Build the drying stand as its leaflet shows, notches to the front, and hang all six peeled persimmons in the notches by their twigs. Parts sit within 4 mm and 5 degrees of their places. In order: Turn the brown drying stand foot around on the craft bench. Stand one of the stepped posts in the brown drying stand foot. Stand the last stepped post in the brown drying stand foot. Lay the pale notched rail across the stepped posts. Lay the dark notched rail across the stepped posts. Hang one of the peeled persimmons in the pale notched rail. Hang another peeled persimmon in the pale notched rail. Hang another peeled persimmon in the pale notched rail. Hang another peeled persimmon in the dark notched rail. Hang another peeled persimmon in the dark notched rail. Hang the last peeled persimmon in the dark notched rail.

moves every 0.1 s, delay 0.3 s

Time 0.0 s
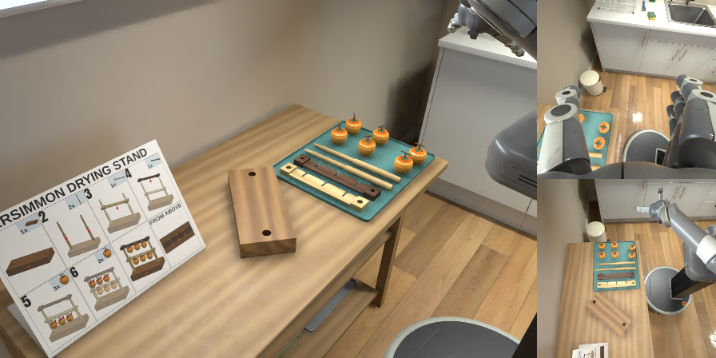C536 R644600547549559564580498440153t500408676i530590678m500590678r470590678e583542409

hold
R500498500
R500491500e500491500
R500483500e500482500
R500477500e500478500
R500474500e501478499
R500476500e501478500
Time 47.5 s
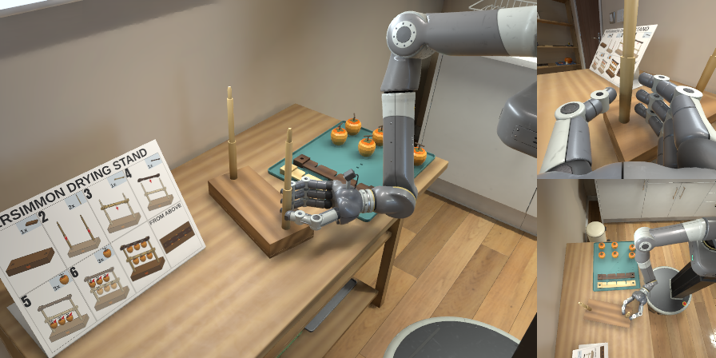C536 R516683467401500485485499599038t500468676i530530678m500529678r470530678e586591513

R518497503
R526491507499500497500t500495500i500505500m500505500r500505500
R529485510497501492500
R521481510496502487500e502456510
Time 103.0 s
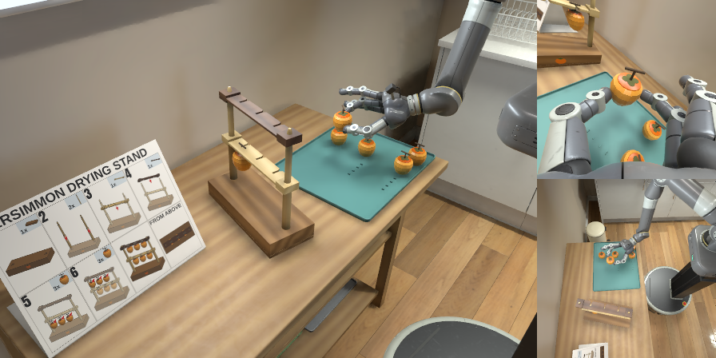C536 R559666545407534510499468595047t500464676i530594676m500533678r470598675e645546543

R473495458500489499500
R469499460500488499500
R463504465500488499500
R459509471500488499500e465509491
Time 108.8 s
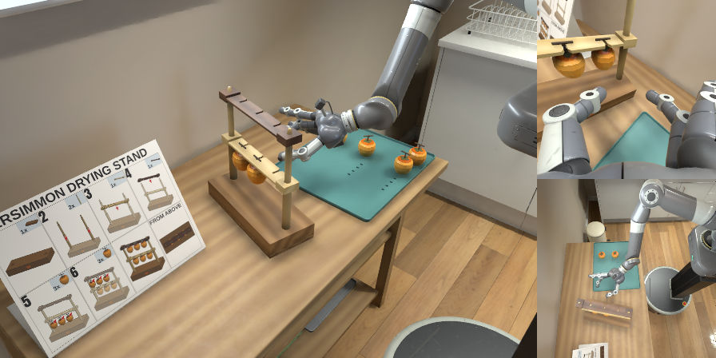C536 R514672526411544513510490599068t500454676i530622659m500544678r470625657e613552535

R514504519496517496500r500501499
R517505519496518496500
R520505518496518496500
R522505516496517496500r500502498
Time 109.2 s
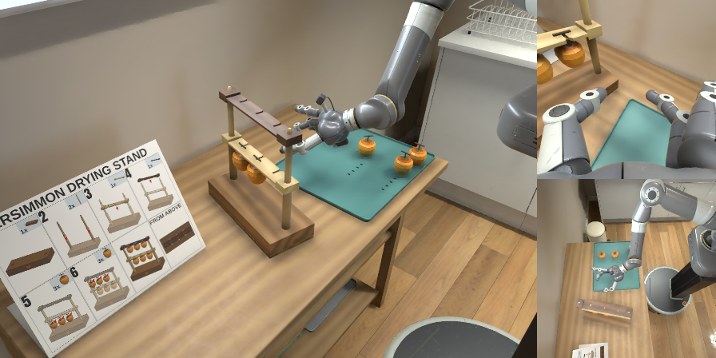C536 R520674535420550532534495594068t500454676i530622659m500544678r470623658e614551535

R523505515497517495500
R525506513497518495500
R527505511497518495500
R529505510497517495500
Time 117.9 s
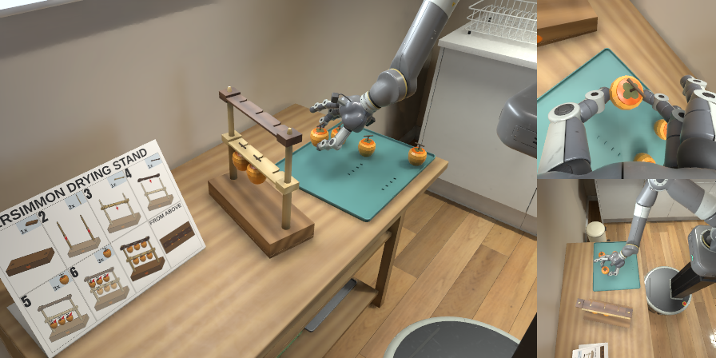C536 R540680549435573522498469595050t500462676i530596676m500535678r470595676e628540537

R495529501500493501500
R499532500
R500528499
R500521499
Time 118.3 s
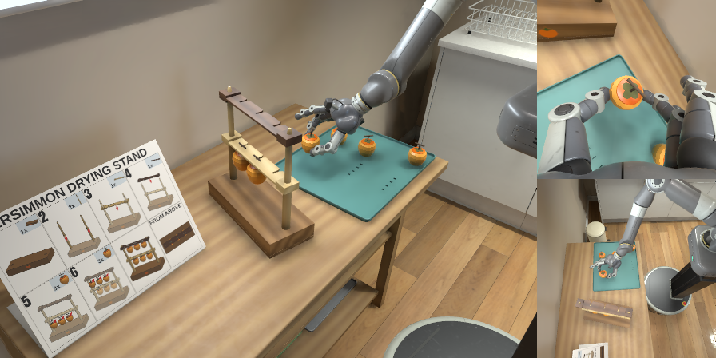C536 R535690549432573510480469593050t500462676i530596676m500535678r470595676e632552542

R501512500
hold
hold
hold
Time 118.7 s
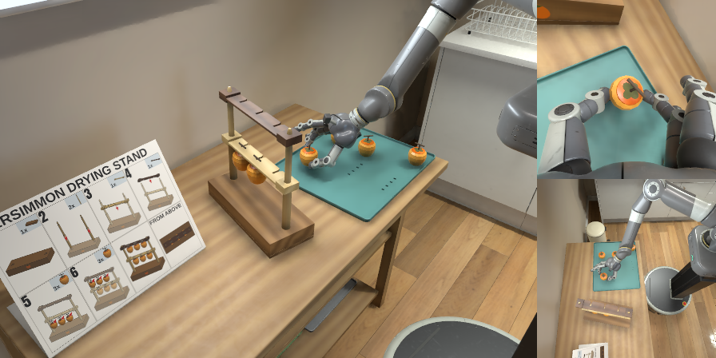C536 R535697548432573510480469593050t500462676i530596676m500535678r470595676e632562543

hold
R500503500
R500507500
R500508500
R500507500
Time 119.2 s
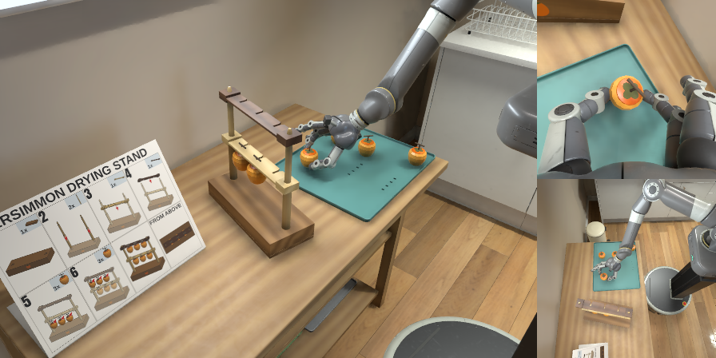C536 R535698548432573510481469593050t500462676i530596676m500535678r470595676e632562543

R500504500
hold
hold
Rt500504499i500499500m500494499
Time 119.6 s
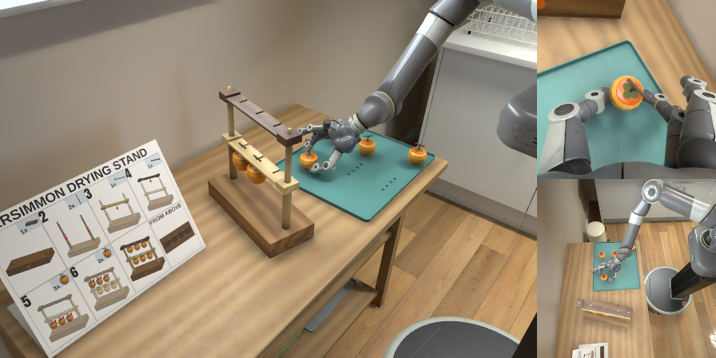C536 R535701548432573510480469593050t500462676i530596676m500535678r470595676e632565544

Rt500499500i500501500m500499500
Rt500498500i500501500m500501500
Rt500497500m500503500
Rt500496500i500499500m500504500
Rt500492500i500507496m500508500r500509496
Ri500516491m500508500r500519490
Ri500517490r500520488
Rt500497500i500516489r500516489
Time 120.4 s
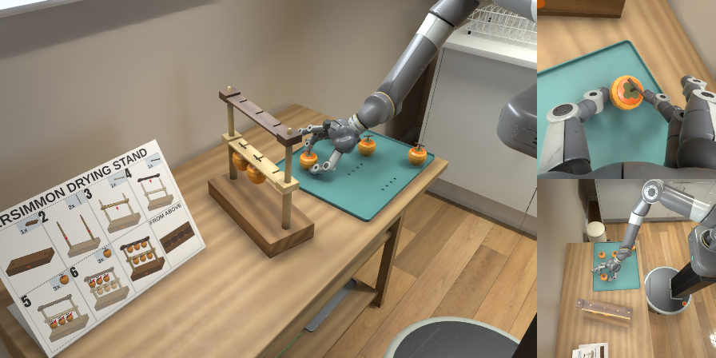C536 R535701549432573510481469593060t500458676i530597675m500540678r470596675e632565544

Ri500513490r500512490
Ri500511492r500509493
Rr500506495e493497498
Rt500498500i500503497e487494496
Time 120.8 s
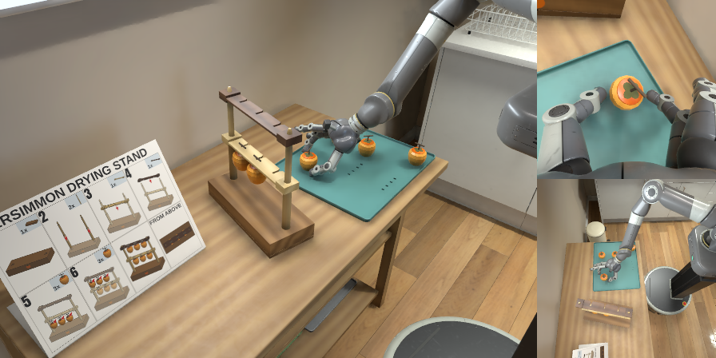C536 R535701549432573510481469593070t500453676i530615664m500546678r470617663e632565544

Rr500501499e488494496
R501501500499503502500t500499500i500502498
R502501499499507504500i500505496
R503501498499511507500
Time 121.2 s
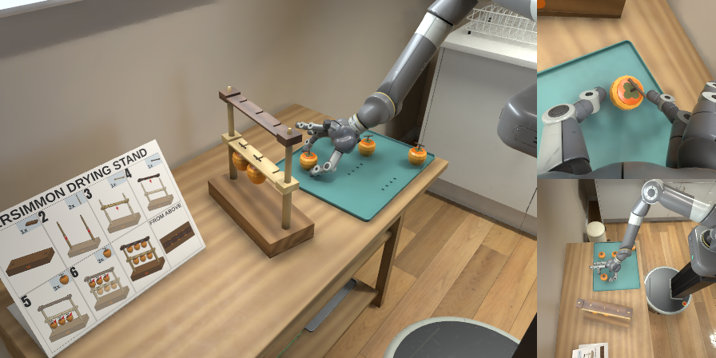C536 R535701549432573510481469593071t500452676i530621660m500546678r470624657e628563542

R502502497499513510500i500503497
R503502498499515511500
R503502497500516512500
R502502496502515512500
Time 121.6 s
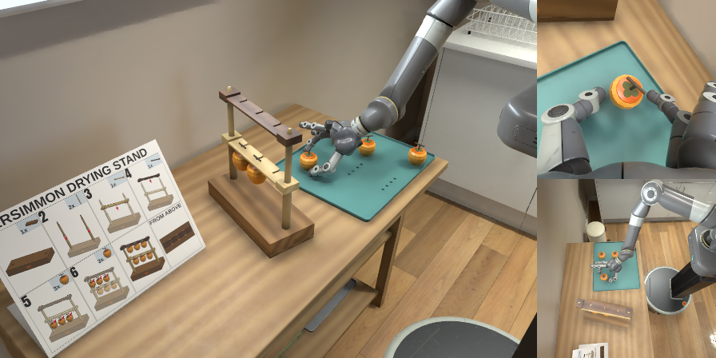C536 R536701548427566519498470595071t500452676i530625657m500546678r470624657e631568543

R502503496502515511500
R502502496503516511500
R501502495504516512500
R500503495504515511500
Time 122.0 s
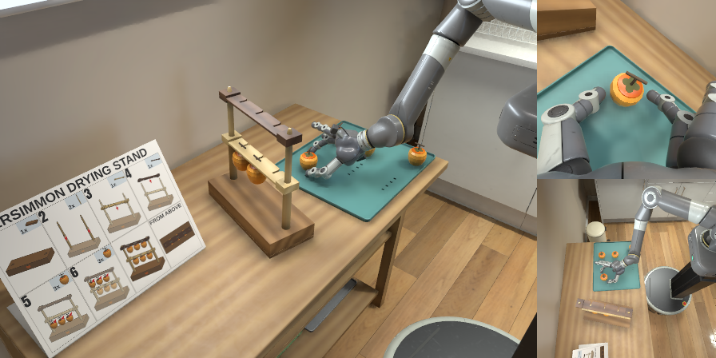C536 R537702547424553537525471592071t500452676i530625657m500546678r470624657e638582544

R500502496504514510500e509545488
R500501497504511508500e504534489
R500501497503508506500e499524491
hold
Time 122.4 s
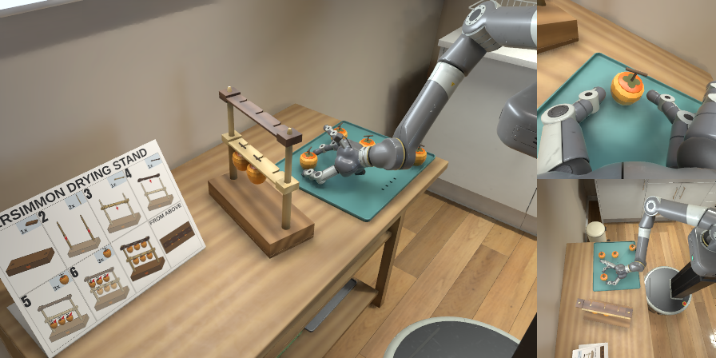C536 R537702546427539557549472582071t500452676i530625657m500546678r470624657e643602541

R500501499501501501500
hold
hold
hold
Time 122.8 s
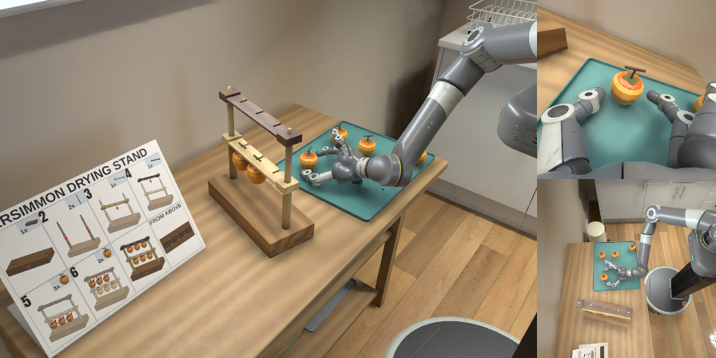C536 R538703545430533563557473578071t500452676i530625657m500546678r470624657e643608539

R500499500501498500500
R501499500501496500500
R501500499500496500500
R501500499500497500500
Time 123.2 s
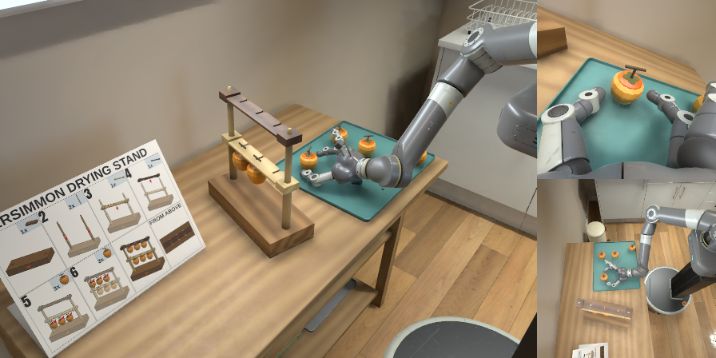C536 R538703545429533563556473578071t500452676i530625657m500546678r470624657e643608539

R500499500500498500500
hold
R500500500
Rt500504500m500496500
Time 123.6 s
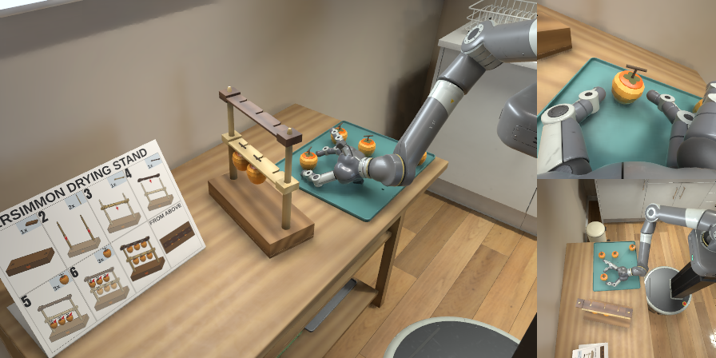C536 R538703545426533559552472581071t500452676i530625657m500546678r470624657e643605540

Rt500505500m500495500
Rm500495500
Rt500505500m500495500
Rt500505500m500495500
Rt500505500m500495500
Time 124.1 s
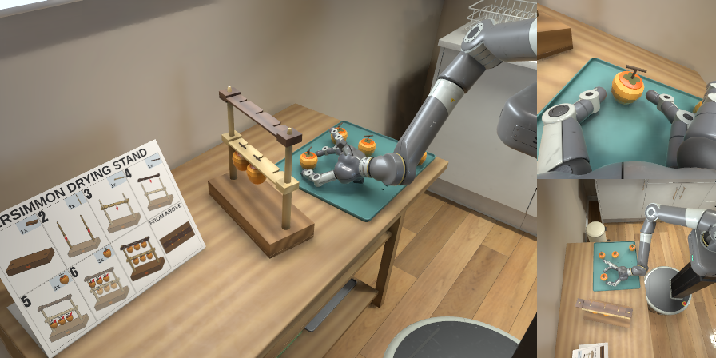C536 R538702545426533559552472581064t500455676i530625657m500542678r470624657e643605540

Rt500505500m500495500
Rt500505500m500495500
Rt500505500m500499500
Rt500505500m500501500
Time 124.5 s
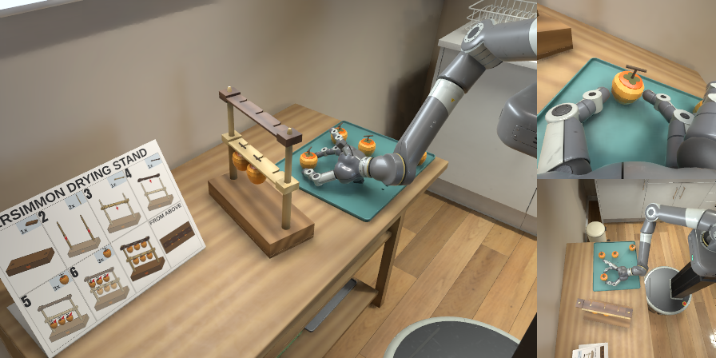C536 R538702545426533559552472581054t500460676i530625657m500537678r470624657e643605540

Rt500505500
Rt500501500m500498500
Rt500502499i500497502m500493498r500498502
Rt500505498i500493506m500488497r500493506
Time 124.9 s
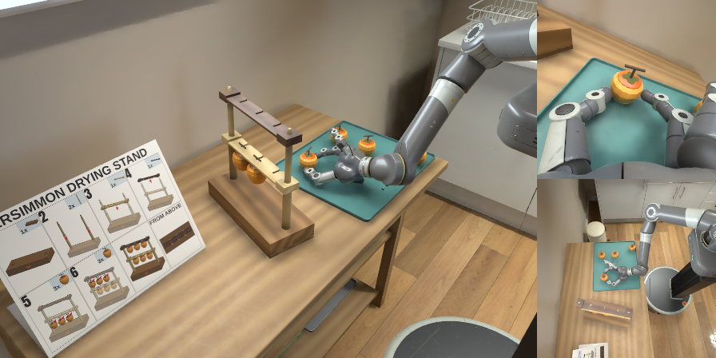C536 R538702545426533559552472581048t500465676i530625657m500536678r470624657e643605540

Rt500507498i500493506m500487497
Ri500492506m500489498r500492506
Rt500508498i500492506m500489498r500492506
Ri500492506r500492506
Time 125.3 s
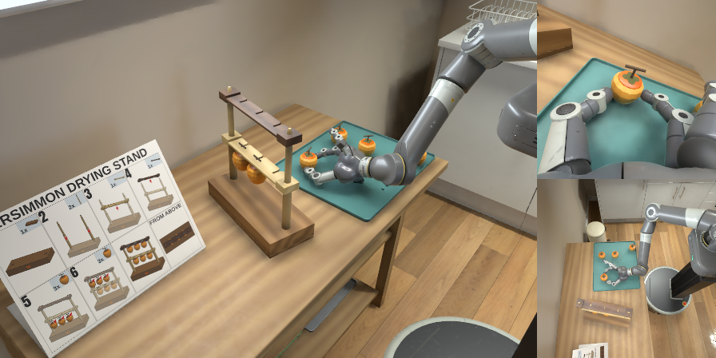C536 R538702545426533559552472581046t500465675i530621660m500534677r470621660e643605540

Ri500492505r500492505
R500498500i500492505r500492505
R500489500i500492505r500492505
R500477499i500492505r500492505
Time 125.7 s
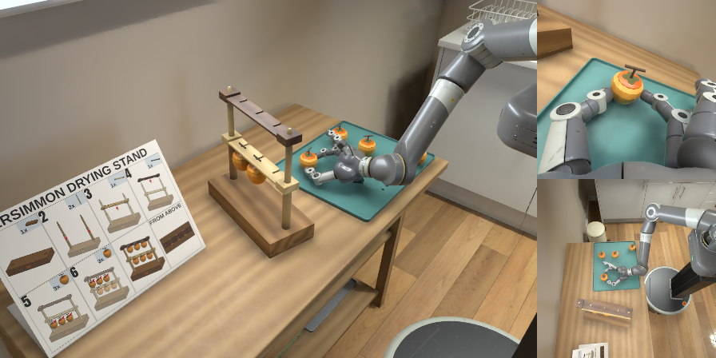C536 R538702545426533559552472581045t500466675i530610668m500533678r470610668e643605540

R501466492500497499500i500492504r500492504
R501462483500493499500
R502470470500489498500i500495502r500496502
R502482459499485496500i500496502r500496501
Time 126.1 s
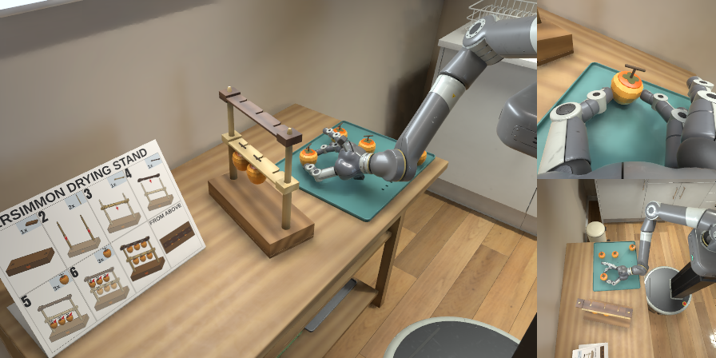C536 R538696544426533558551472581045t500466675i530602673m500533678r470602673e645598542

R501488456500483496500e487471503
R500490457500483496500e484470502
R498490460500483496500e481470500
R497490463500482496500e482469499
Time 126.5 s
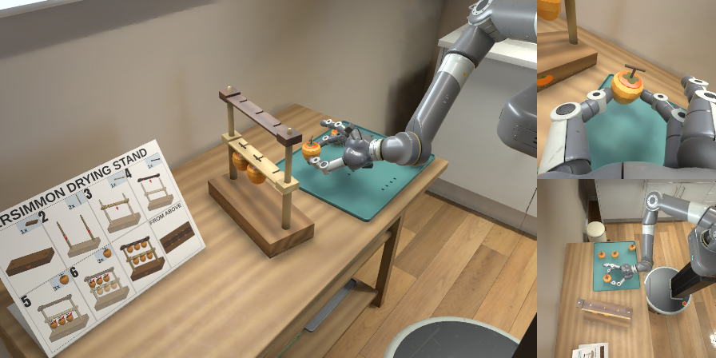C536 R539684529418537543534471589045t500466675i530595676m500533678r470595676e643584545

R496490466500482496500e482469498
R494489469501482496500e479467495
R492490472501482496500
R491491475501483495500
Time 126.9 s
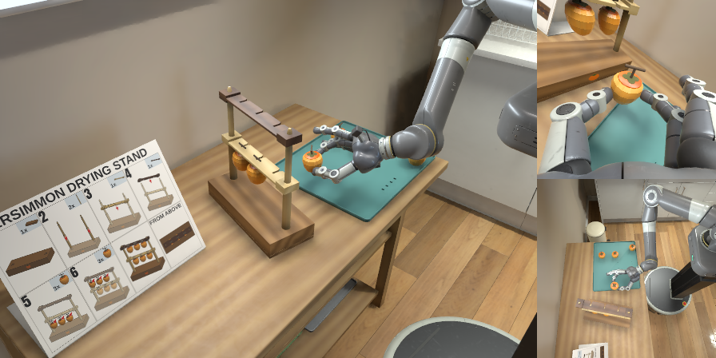C536 R538679510412543518505469595045t500466675i530594677m500533678r470594676e636571545

R490489480501483496500
R488489483502482496500
R486490486502483496500
R483492487502485497500
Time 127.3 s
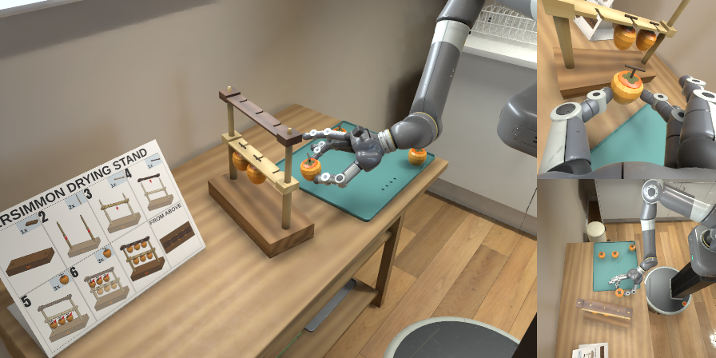C536 R534676499412548499481468593045t500466675i530594677m500533678r470594676e627558541

R480495487501490498500
R479498486500494498500
R480499487
R484500490
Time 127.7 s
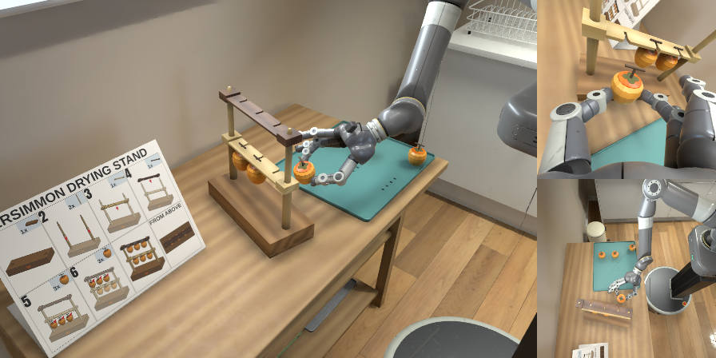C536 R527672491418553480458466584045t500466675i530594677m500533678r470594676e620549537

R491500495
hold
hold
hold
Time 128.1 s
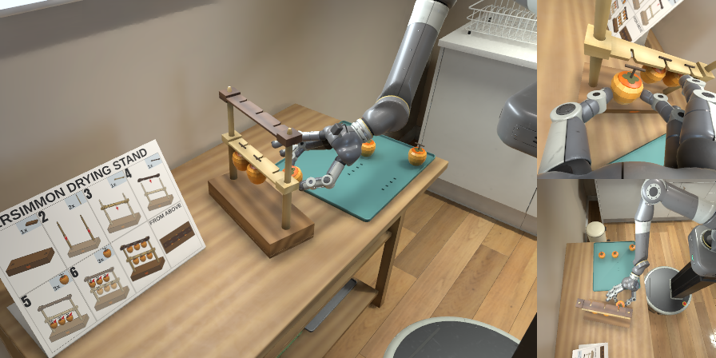C536 R520672487419554478455467583045t500466675i530594677m500533678r470594676e614549534

hold
R495500496500499501500
R490499493
R489499492
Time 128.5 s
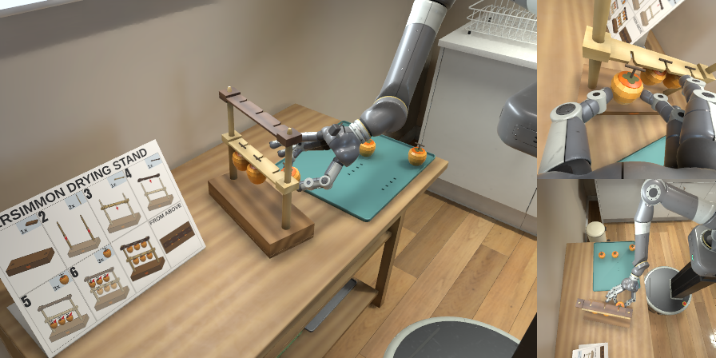C536 R520672487419554478455467583045t500466675i530594677m500533678r470594676e614549534

R489500493e488498493
R490500493
R491500494
R493501495
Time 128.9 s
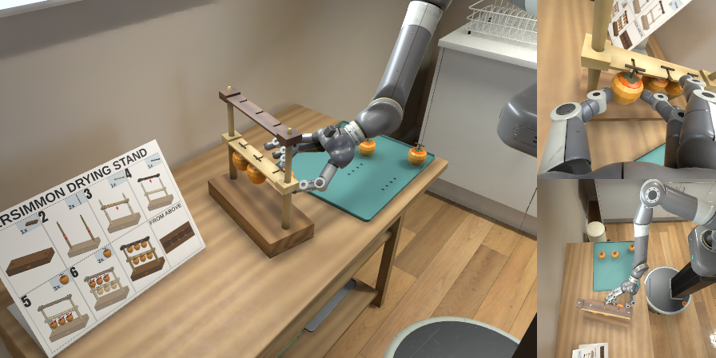C536 R515672483418553477455467583045t500466675i530594677m500533678r470594676e610550532

R495503497
hold
hold
hold
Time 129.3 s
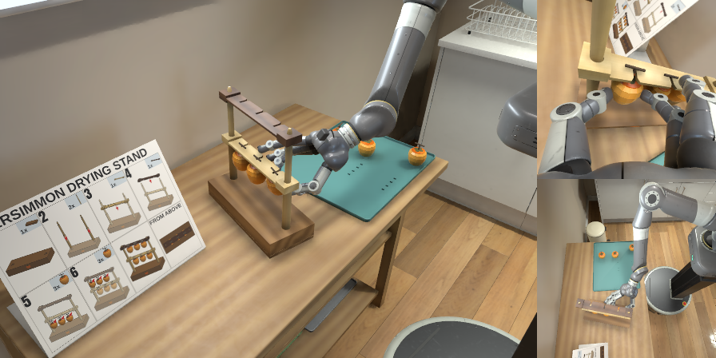C536 R512673481418553477455467583045t500466675i530594677m500533678r470594676e606551531

Rt500506499m500492498
Rt500502500m500497500
Rt500499500m500501500
Rt500498500m500502500
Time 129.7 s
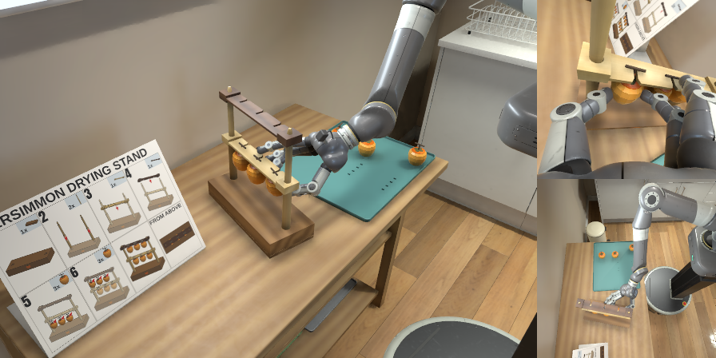C536 R512673481418553477455467583045t500466675i530594677m500534678r470594676e606551531

R500500500t500497500m500503500
Rt500497500
Rt500497500i500509496r500509496
Ri500517491r500519490
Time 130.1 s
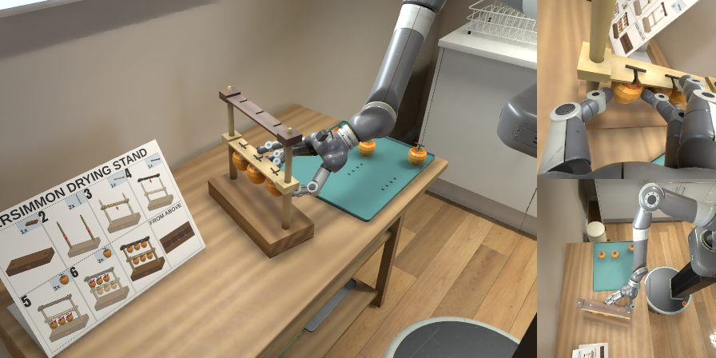C536 R512673481418553477455466583049t500464676i530594677m500536678r470594676e606551531

R502500501t500498500i500521487m500501500r500518490
R510500507i500519486r500516490
R520499514t500496500i500514489m500504500r500513491
R530496523500501500500t500494500i500509493m500506500r500511492
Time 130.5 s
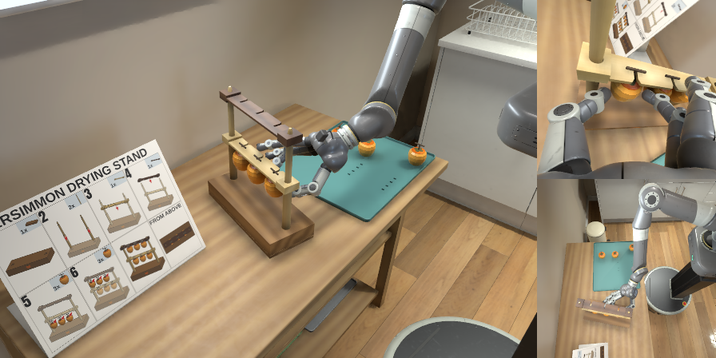C536 R512673482418553477455466583053t500461676i530609669m500537678r470610668e606551531

R534493529499503500500
R518486530496509500500i500503498
R499480529494514500500r500502498
R489479526494516499500e505482497
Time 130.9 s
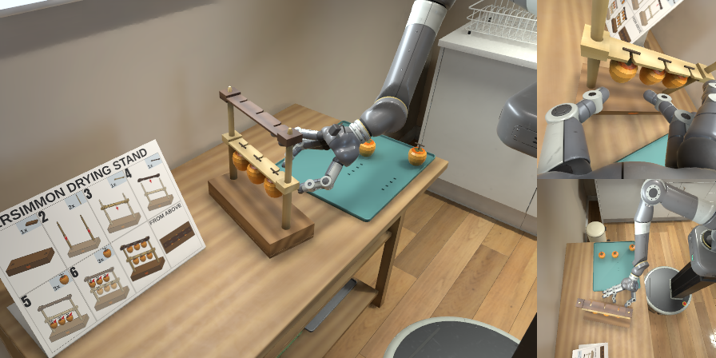C536 R525671493418553480459467585063t500456676i530624658m500542678r470623659e618549536

R488480527495518499500e500482494
R490481527495518500500r500503497e500485495
R492483529495518500500e500487495
R493485529496518500500e499487495
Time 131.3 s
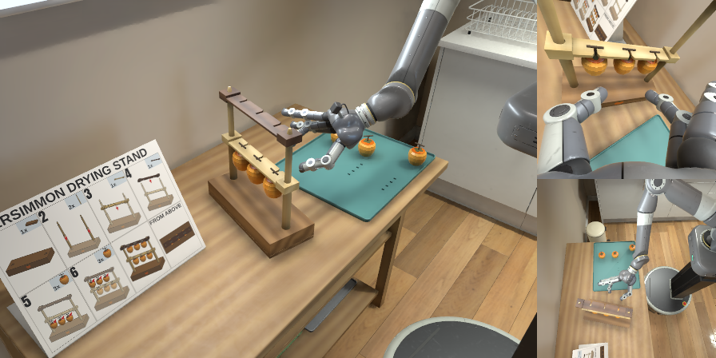C536 R521663504415553494478475594065t500455675i530625657m500543678r470623659e623542536

R495487529496518501500e498489495
R497489528497518501500e496491495
R499490529497519500500
R502492529497519500500
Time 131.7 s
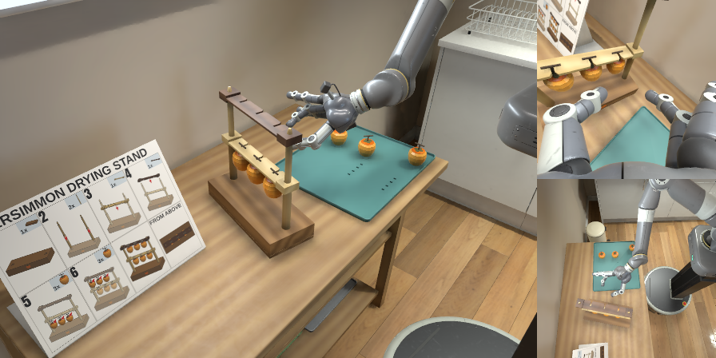C536 R518656517416553513505483598065t500455675i530625657m500543678r470623659e623536534

R504494529498519500500
R506496528499519500500
R507497527499519500500
R509498526499519500500
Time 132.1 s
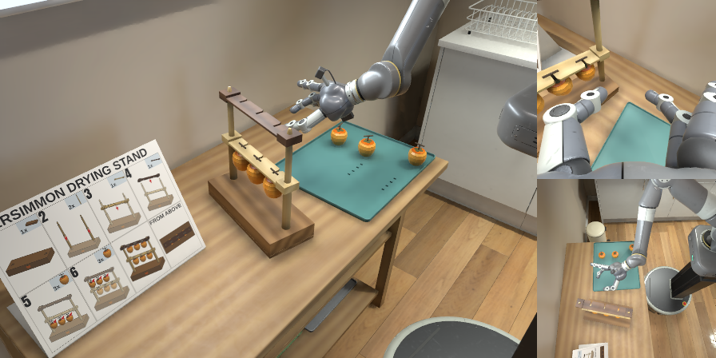C536 R519652531423554534532488594065t500455675i530625657m500543678r470622659e622533532

R511500526499519500500
R514502525500519500500
R516504523500519500500
R517505521501519500500
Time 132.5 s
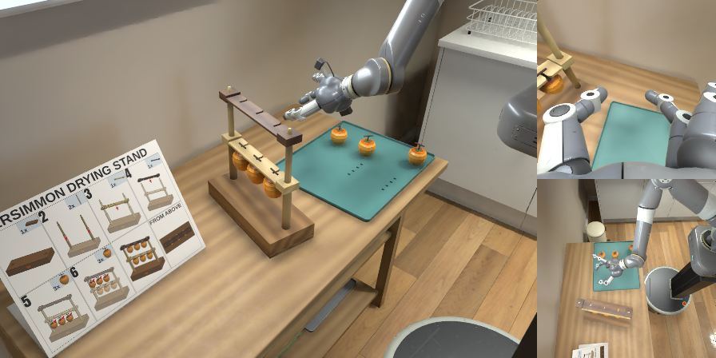C536 R524651545437555555560490579065t500455675i530625657m500543678r470622659e619532531

R518506520501519500500
R521508519501519499500
R523509516501519499500
R523511514502519499500
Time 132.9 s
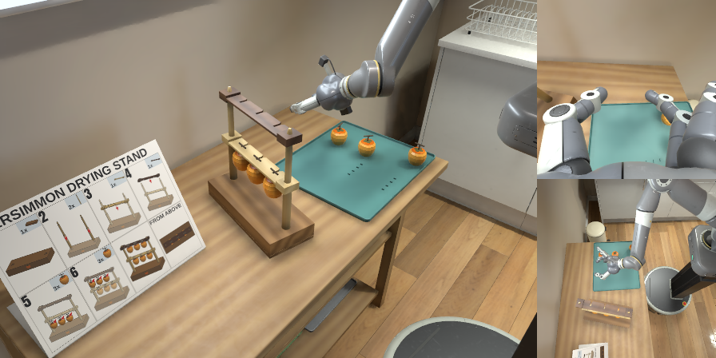C536 R532653553452554569578490562065t500455675i530625657m500543678r470622659e616535530

R525512512502519498500e487516499
R526514509502519498500
R527515507503519498500
R528517505503519498500
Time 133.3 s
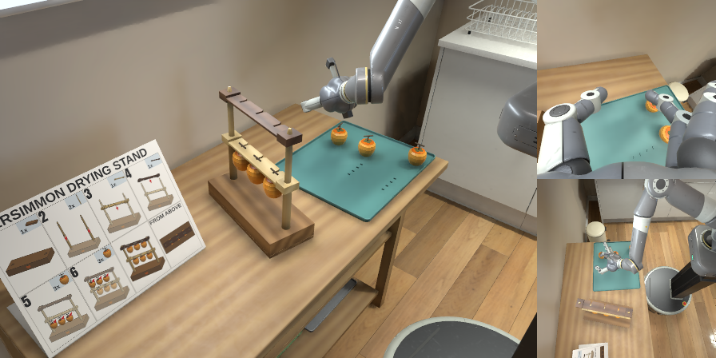C536 R544658561477554581593488534065t500455675i530625657m500543678r470622659e611540530

R528519502503518497500
R529520499503518496500
R529521497503519497500e482524494
R529523494503519497500e482526493
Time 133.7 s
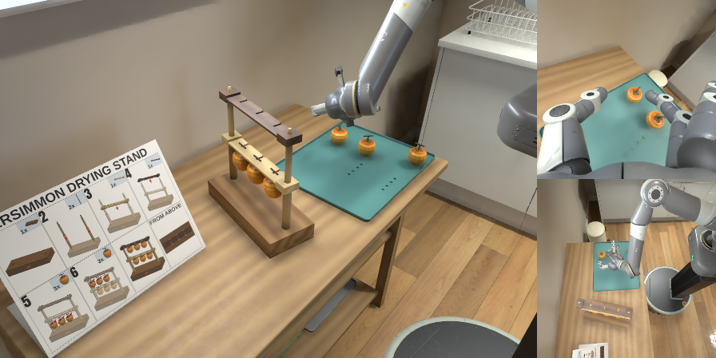C536 R556665563499551586598485511065t500455675i530625657m500543678r470622659e604547528

R529525491503518496500e479529490
R527526489503517495500e481530490
R523527489503515496500
R517525494502510497500
